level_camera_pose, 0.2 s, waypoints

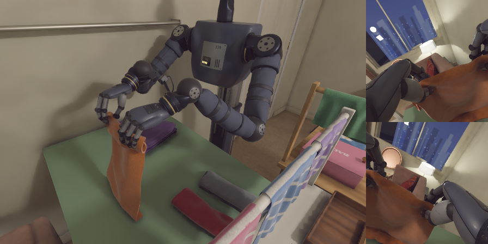R -237 341 554, -15 88 -44, -70 -41 -58, 7, tips 16 39 123, 20 60 126, 4 60 125, -12 54 122, -28 56 109. L -147 334 446, -46 88 -7, 70 41 59, 5, tips 16 -39 124, 22 -59 126, 4 -59 126, -12 -53 122, -28 -55 109. Base. Camera 1441, 1 53 85, 100 -3 0
R441585388485588456430459442007t500500500i500500500m500500500r500500500l500500500 L463584361454588493570541559005t500500500i500500500m500500500r500500500l500500500 B500500500

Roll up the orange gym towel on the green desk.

R449595395490591460428465440000t501513495i500491497m500495498r500499500 L472593368459591497572535561000t500486495i499511496m500506498r500499500
